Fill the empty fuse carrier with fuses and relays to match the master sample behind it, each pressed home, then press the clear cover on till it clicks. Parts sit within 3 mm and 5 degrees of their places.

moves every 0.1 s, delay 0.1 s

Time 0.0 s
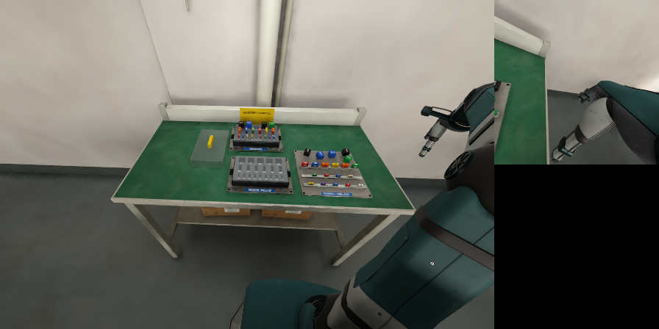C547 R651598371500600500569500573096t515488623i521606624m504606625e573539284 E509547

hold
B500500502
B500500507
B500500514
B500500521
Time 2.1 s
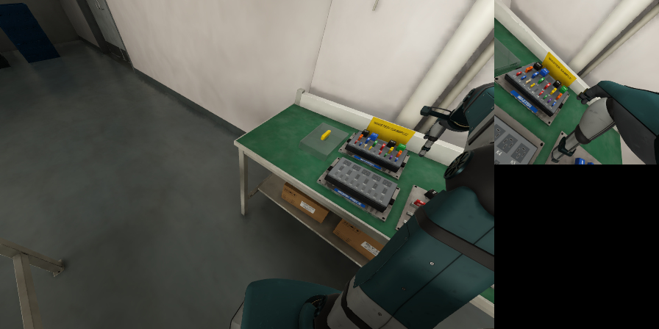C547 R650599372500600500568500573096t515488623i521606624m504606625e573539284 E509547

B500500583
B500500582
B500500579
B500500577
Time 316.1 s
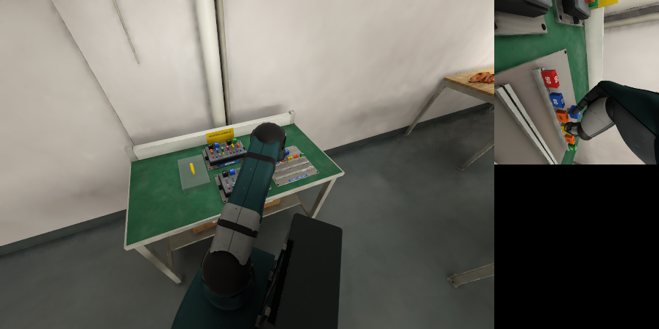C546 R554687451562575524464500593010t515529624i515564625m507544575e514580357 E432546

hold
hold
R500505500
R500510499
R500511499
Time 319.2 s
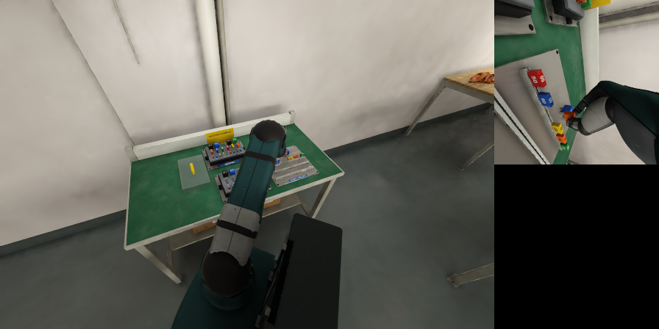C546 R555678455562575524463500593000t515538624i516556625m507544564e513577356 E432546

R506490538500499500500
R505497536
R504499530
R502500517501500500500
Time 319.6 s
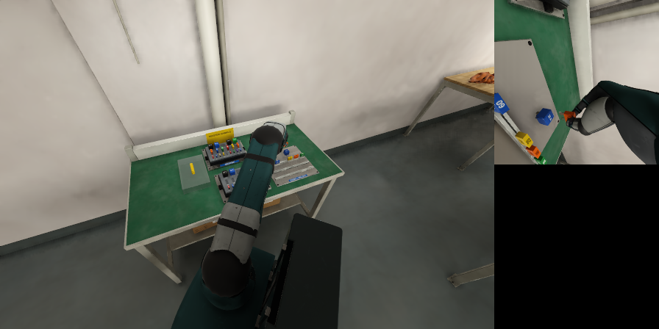C546 R557674470561575524462500593000t515538624i516556625m507544563e514588360 E432546

hold
R499499501
hold
R499500500
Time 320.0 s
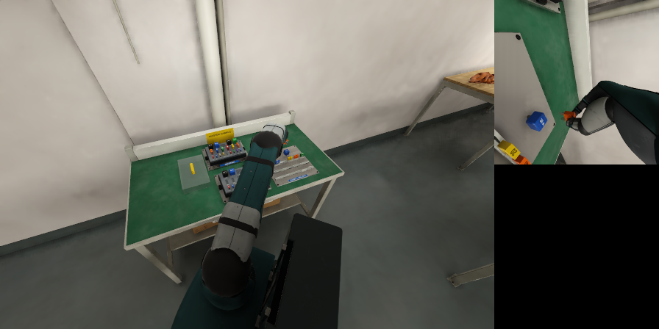C546 R558674473561575525462500593000t515538624i516556625m507544563e514590361 E432546

B497500503
B492500509
B486500515
B480500521
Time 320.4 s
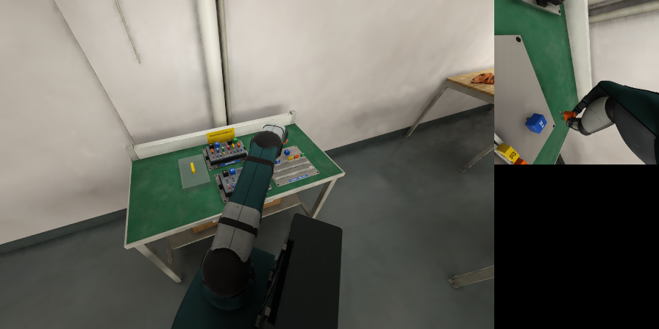C546 R558674473561575525462500593000t515538624i516556625m507544563e515590361 E432546

R500500500 B475499527
R499500500 B470499534
B464499538
R500499500500500500500 B459499543
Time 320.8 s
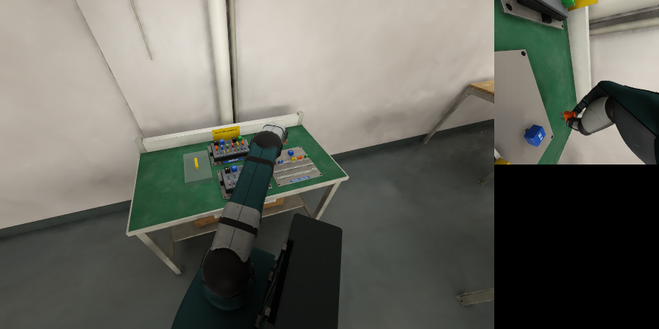C546 R558674473561575525462500593000t515538624i516556625m507544563e515590360 E432546

B454498550
B450498556
B446497559
R500500500 B443497564
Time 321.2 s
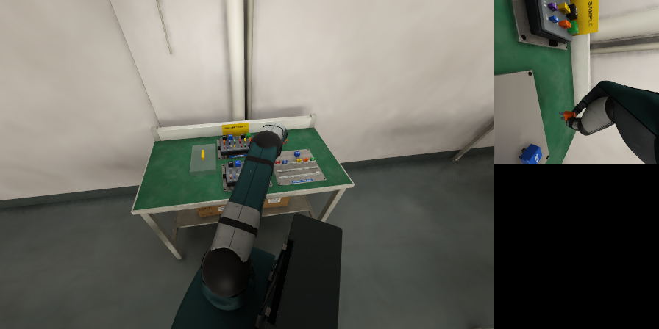C546 R557674473561575525462500593000t515538624i516556625m507544563e515590360 E432546

B439496568
B436496571
B433495573
B432495575
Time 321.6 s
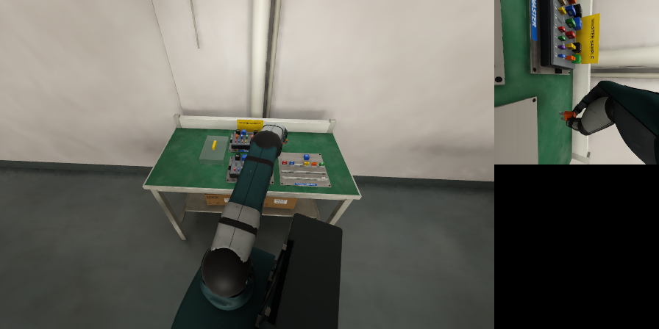C546 R557674473561575525462500593000t515538624i516556625m507544563e515590360 E432546

B430495576
B429495578
R500501500 B428494579
B428494580
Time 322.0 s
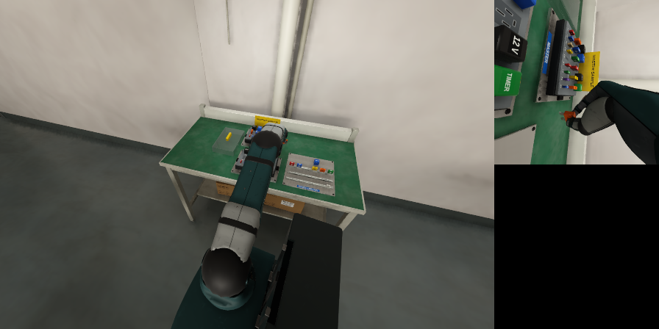C546 R557674473561575525462499593000t515538624i516556625m507544563e515590360 E432546

B428494578
B428494577
B430494576
B432495574
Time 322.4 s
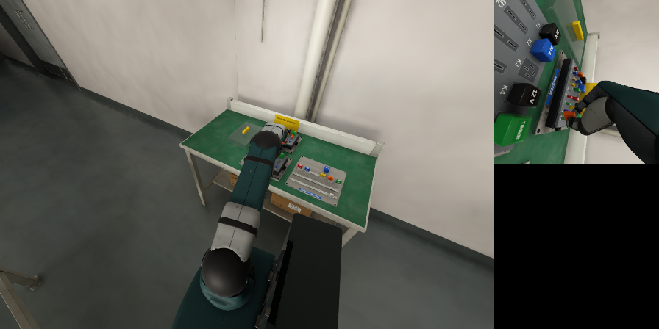C546 R557674473561575525462499593000t515538624i516556625m507544563e515590360 E432546

B434495571
B436495570
B439495567
B442496562
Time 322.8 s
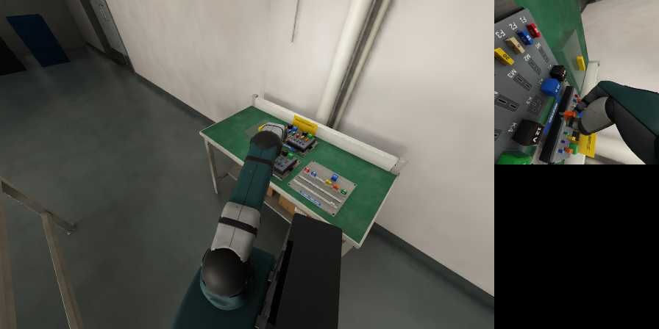C546 R557674473561575525462499593000t515538624i516556625m507544563e515590360 E432546

R500500501 B446496557
B450497553
B454497547
R500500500 B459498542
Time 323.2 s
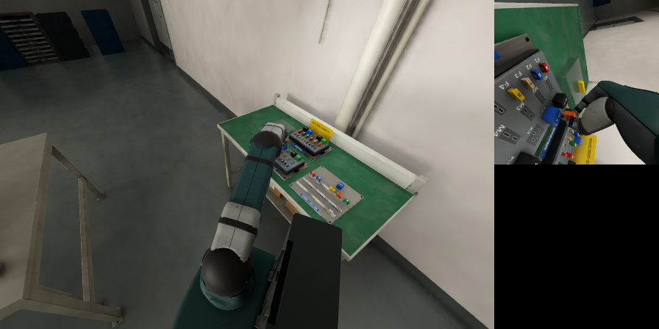C546 R557674474561575525462499593000t515538624i516556625m507544563e514590361 E432546

B464498536
R500500500 B469498531
B474499524
R500500500 B480499516
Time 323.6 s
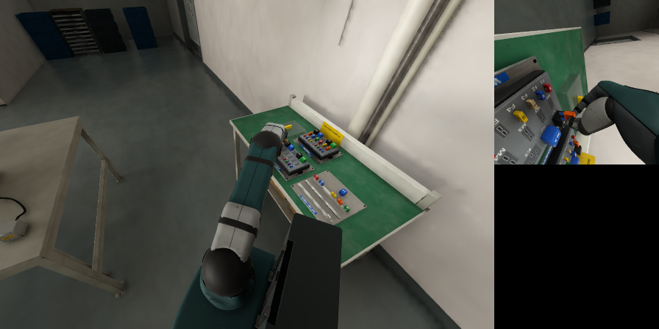C546 R557674473561575525462500593000t515538624i516556625m507544563e514590361 E432546

R501500500 B485499512
R500500500 B491499508
hold
hold
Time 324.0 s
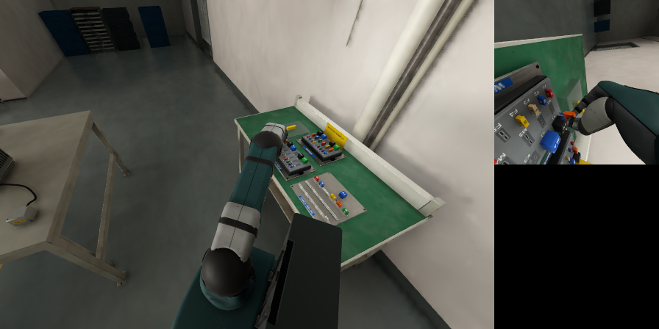C546 R558674473561575525462500593000t515538624i516556625m507544563e514590361 E432546

hold
hold
hold
hold
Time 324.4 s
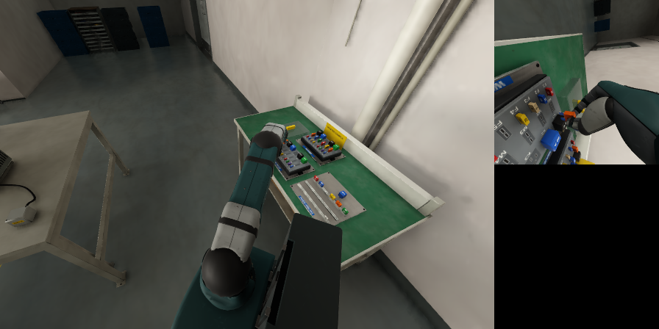C546 R558674473561575525462500593000t515538624i516556625m507544563e514590361 E432546

hold
hold
hold
R497507503501499499500
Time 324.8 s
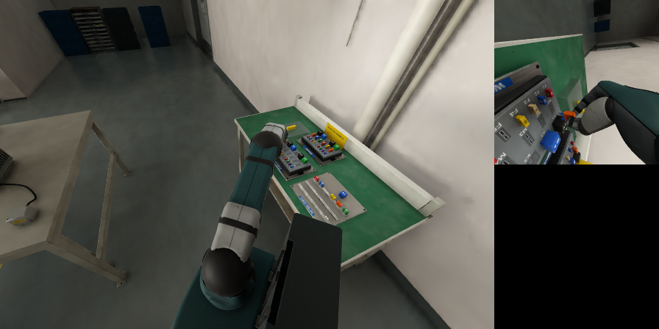C546 R558674473561575525462500593000t515538624i516556625m507544563e514590361 E432546

R495514506502499499500
R495514506502499499500
R496510504502499499500
R498506501501499499500
